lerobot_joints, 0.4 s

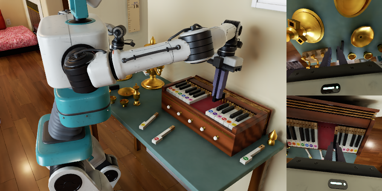R joints 103 15 -107 59 -70 91 25, 560 -128 175, -10 -4 -99, 28 -96 1, 11. L joints 99 99 -112 129 -96 90 -138, 237 425 70, -19 4 -98, 20 -98 -7, 24. Torso joints 327. Base. Camera 27 -876 658, 25 84 -48, 96 -29 -2
{"right_j1.pos": 102.8, "right_j2.pos": 14.8, "right_j3.pos": -107.0, "right_j4.pos": 59.1, "right_j5.pos": -70.4, "right_j6.pos": 90.6, "right_j7.pos": 25.3, "right_grip.pos": 8, "left_j1.pos": 98.6, "left_j2.pos": 98.9, "left_j3.pos": -112.5, "left_j4.pos": 128.5, "left_j5.pos": -96.1, "left_j6.pos": 90.3, "left_j7.pos": -137.5, "left_grip.pos": 19, "t1.pos": 327.3, "forward.pos": 0.0, "left.pos": 0.0, "turn_left.pos": 0.0}

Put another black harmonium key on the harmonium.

{"right_j1.pos": 101.9, "right_j2.pos": 15.0, "right_j3.pos": -107.4, "right_j4.pos": 59.9, "right_j5.pos": -71.1, "right_j6.pos": 89.0, "right_j7.pos": 25.8, "right_grip.pos": 0, "left_j1.pos": 98.6, "left_j2.pos": 98.9, "left_j3.pos": -112.5, "left_j4.pos": 128.5, "left_j5.pos": -96.1, "left_j6.pos": 90.3, "left_j7.pos": -137.6, "left_grip.pos": 19, "t1.pos": 327.3, "forward.pos": 0.0, "left.pos": 0.0, "turn_left.pos": 0.0}
